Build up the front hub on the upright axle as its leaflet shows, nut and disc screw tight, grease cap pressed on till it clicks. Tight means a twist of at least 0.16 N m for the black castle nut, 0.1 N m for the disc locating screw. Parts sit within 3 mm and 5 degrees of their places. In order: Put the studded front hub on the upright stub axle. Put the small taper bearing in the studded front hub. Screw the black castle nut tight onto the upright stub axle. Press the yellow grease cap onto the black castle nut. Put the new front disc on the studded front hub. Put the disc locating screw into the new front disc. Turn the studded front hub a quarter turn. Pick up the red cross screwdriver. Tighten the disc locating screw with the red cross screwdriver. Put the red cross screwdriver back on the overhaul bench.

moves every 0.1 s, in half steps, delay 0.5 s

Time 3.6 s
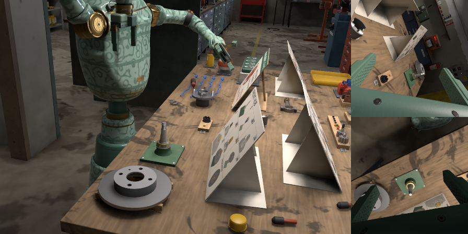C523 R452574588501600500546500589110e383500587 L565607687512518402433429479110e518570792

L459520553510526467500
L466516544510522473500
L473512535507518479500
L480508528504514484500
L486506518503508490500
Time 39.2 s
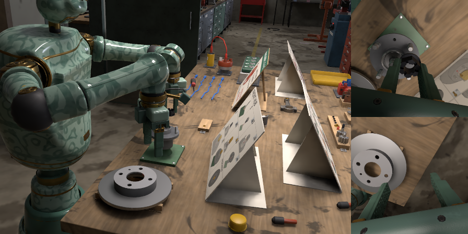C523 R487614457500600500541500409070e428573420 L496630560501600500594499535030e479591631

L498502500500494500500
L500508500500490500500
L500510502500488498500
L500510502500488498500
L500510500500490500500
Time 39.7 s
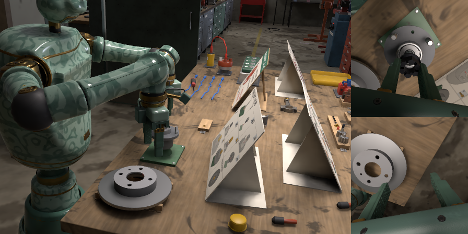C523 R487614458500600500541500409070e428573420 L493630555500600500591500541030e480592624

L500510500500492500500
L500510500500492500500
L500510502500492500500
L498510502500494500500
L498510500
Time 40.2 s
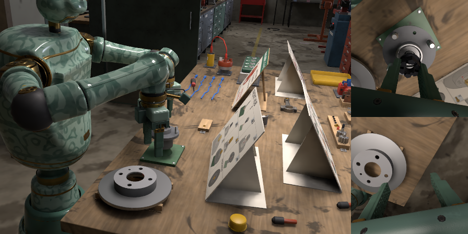C523 R487614457500600500541500409070e428573420 L493632555500600500587500550030e480594624

L498510500
L498510500
L500510502
L500510502
L500510500
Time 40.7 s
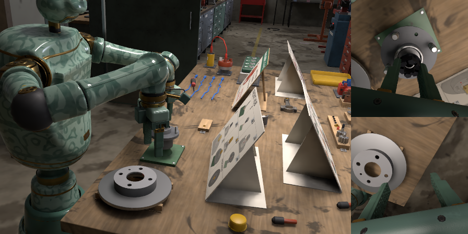C523 R487614457500600500541500409070e428573420 L493635555500600500583500555030e479597624

L498510500
L498506500
L500498500
hold
hold
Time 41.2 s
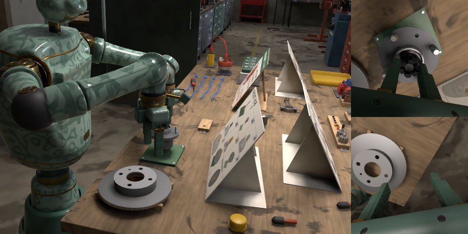C523 R487614457500600500541500409070e428573420 L493639555500600500583500555030e479599624

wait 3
L500500500500546500500
L500500500500590500500
L500500500500606500500
L500500502500608500500
L500500502502608500500
L500500502502606500500
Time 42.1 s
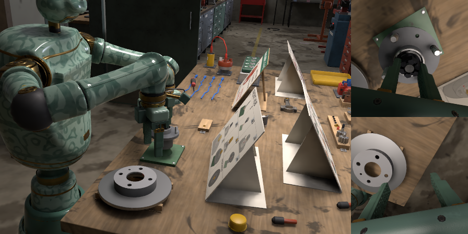C523 R487614458500600500541500409070e428573420 L493639555500600500586500552030e479600624

L500500502500606500500
L500500500500606502500
L500500500502608502500
L502500500502608500500
L502500500502606500500
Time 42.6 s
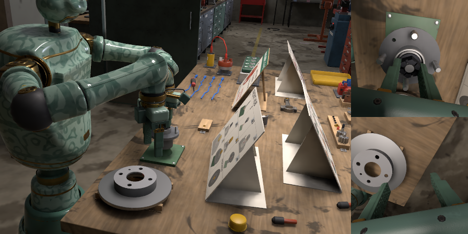C523 R487614457500600500541500409070e428573420 L493639554500600500590500456030e480592625

L502500500502606500500
L502500500502608500500e500480498
L502500500502608500500
L502500500502606502500
L502500500500606502500
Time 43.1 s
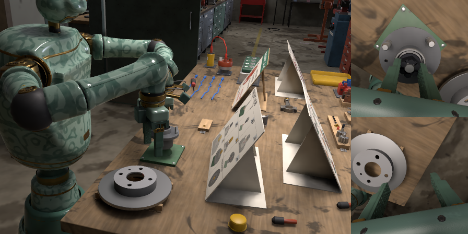C523 R487614458500600500541500409070e428573420 L493639555500600500510500401030e481583626

L502500500500608500500
L502500500500608500500
L502500500500608500500
L502500500500606500500
L500500500500608502500
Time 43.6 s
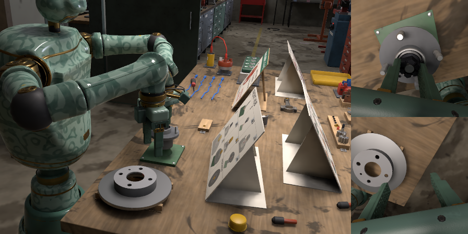C523 R487614458500600500541500409070e428573420 L493639555500600501421501438030e481577625

L500500500500608502500
L500500500502606502500
L500500500502606500500
L500500500502608500500
L500500500502608502500
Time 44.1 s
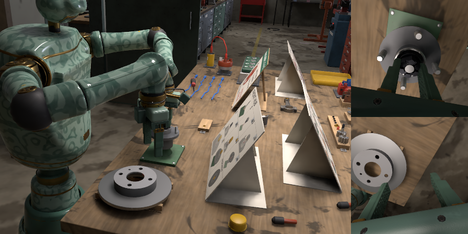C523 R487614457500600500541500409070e428573420 L493640555501600500406501535030e481571625

L500500500502606502500
L500498500502600500500
L500498502500562500500
L500498502500522500500
hold
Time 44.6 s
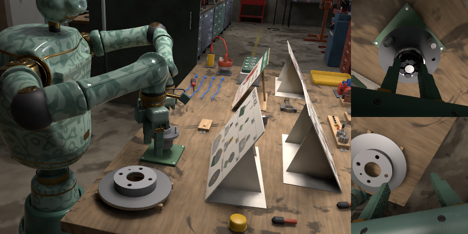C523 R487614458500600500541500409070e428573420 L493640554501600500480500598030e480566624

hold
L500500500502498500511
hold
L500498500500500500500
hold
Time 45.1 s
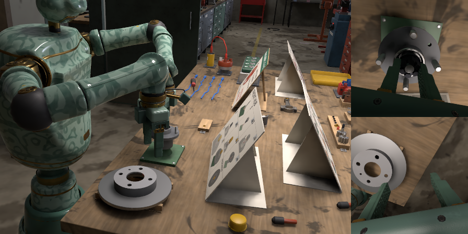C523 R487614457500600500541500409070e428573420 L493640554500600500537500593030e480563623

L498500502500492500500
L498500502500452500500
L500500500500408498500e503520506
L500500500500388498500
L498500500500384498500
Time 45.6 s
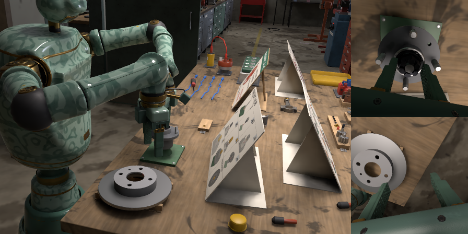C523 R487614457500600500541500409070e428573420 L493640554500600500537500593041e480563622

L498498500500384498500
L498500502498384498500
L500500502498384498500
L500500500500386500500
L500498500500384500500
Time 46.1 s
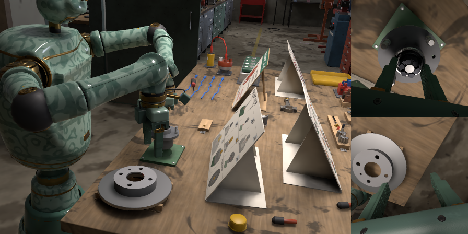C523 R487614457500600500541500409070e428573420 L493640555500600501470500595041e480567623

L498498500500384498500
L498500500500386498500
L498500500500386498500
L500500500500384498500
L498500500500384498500
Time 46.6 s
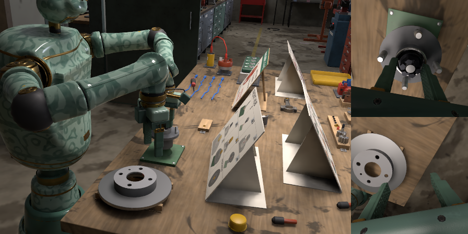C523 R487614458500600500541500409070e428573420 L493640555500600501401500517041e481571624

L498500500500386498500
L498500502500386498500e500532502
L500500502500386500500
L500500500500384500500
L500498500500384498500
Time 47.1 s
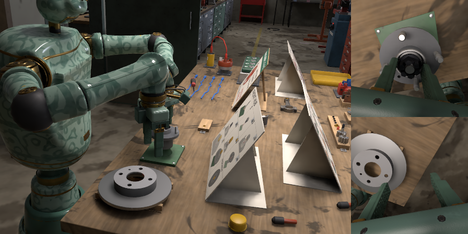C523 R487614457500600500541500409070e428573420 L493640555500600501439501420041e481577625

L498498500500386498500
L498500500500386498500
L498500500502384498500
L498500500500384500500
L498500500500392500500
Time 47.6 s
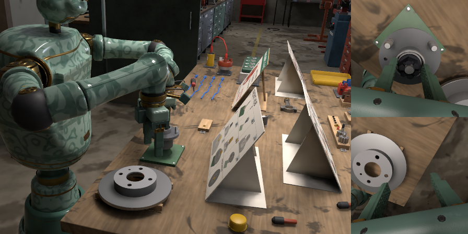C523 R487614458500600500541500409070e428573420 L493640555500600500543500410041e481585626

L500500500500434500500
L500500500500476500478
hold
hold
hold
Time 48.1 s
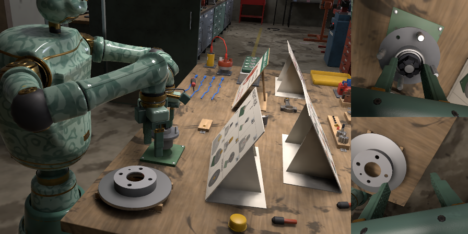C523 R487614457500600500541500409070e428573420 L493640555500600500600500495041e480593625

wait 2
L500498500500546500500
L500498500500592500500e502480502
L500498500500608500500
L500498502500608500500
L500498502500608500500
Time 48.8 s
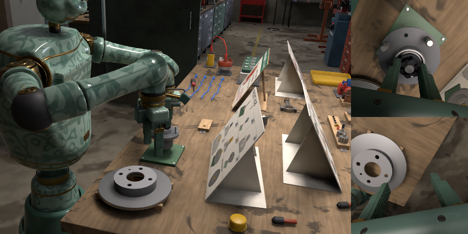C523 R487614457500600500541500409070e428573420 L493640555500600500599500515030e480595625

L500498502500608502500
L500498500500608502500
L500498500500608500500
L502498500500608500500
L502498500502608500500
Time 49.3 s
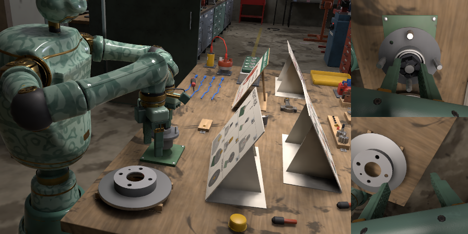C523 R487614458500600500541500409070e428573420 L493640554500600500583500444030e480590626

L502498500502608500500
L502498500500608500500
L502498500500608500500
L502498500500608500500
L502498500500608500500
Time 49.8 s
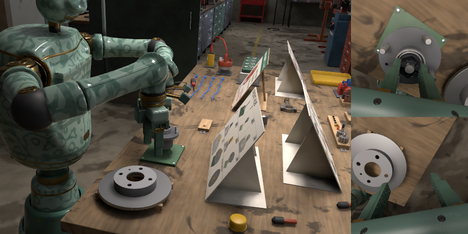C523 R487614458500600500541500409070e428573420 L493640555500600500496500400030e481582626

L502498500500608500500
L502498500502608502500
L500498500502608502500
L500498500500608500500
L500498500500608502500e498486500
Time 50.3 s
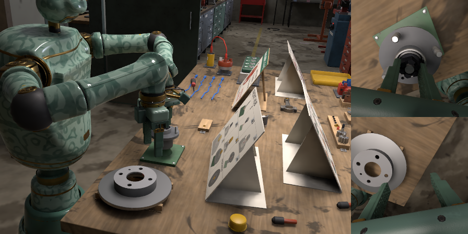C523 R487614458500600500541500409070e428573420 L493640555501600500413501451030e481575625

L500498500500608502500
L500498500500608502500
L500498500500608502500
L500498500500608500500
L500498500500608500500
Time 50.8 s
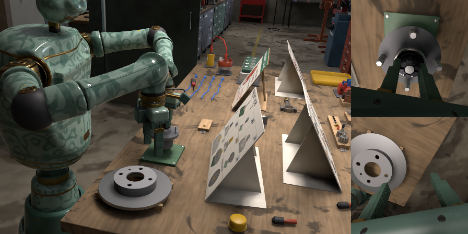C523 R487614457500600500541500409070e428573420 L493640555501600500413501549030e480569624

L500498500502600500500
L500498502502562500500
L500498502500522500500
hold
hold
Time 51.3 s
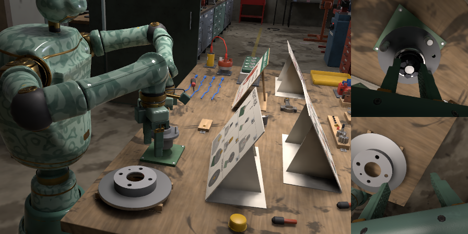C523 R487614457500600500541500409070e428573420 L493640554501600500496500600030e480565623

L500498500502500500511
hold
hold
hold
L500500502500492500500
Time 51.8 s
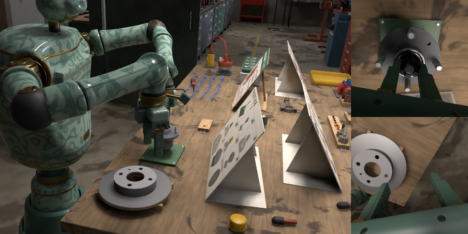C523 R487614457500600500541500409070e428573420 L493640554501600500543500590030e480563623

L500500502500452500500
L498498500500408500500
L498498500500388498500
L498500500500384498500
L500500500498384498500e503524508
